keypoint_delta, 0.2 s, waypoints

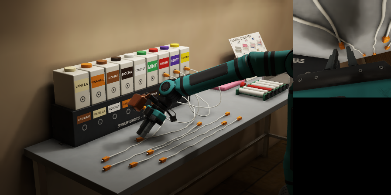R -33 667 1618, -58 75 -30, 46 0 -89, 25. Camera 700, 0 30 95, 100 2 0

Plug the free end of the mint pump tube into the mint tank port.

R497511499500499499500499500
